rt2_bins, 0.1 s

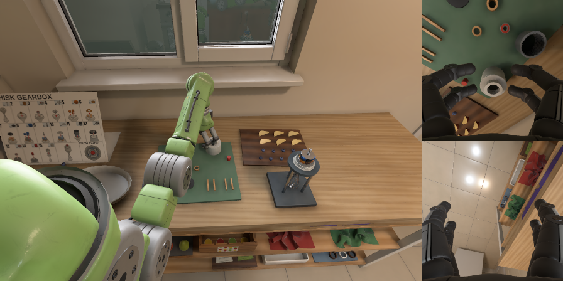R 473 -425 185, 0 0 -100, 64 77 0, 126, tips 18 -74 147, 18 74 147, -18 74 147, -18 -74 147. L 595 339 110, -1 0 -100, 40 92 -1, 49, tips 19 33 130, 18 -32 131, -18 -32 131, -18 32 131. Base. Head 28 46. Camera 106 38 703, 61 33 -72, 47 -88 0

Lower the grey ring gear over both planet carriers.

0 128 128 128 128 128 128 0 128 128 128 128 128 128 128 128 128 128 128 128 128 144 121 128 128 131 158 128 128 128 128 128 128 128 128 128 128 128 128 128 128 128 128 128
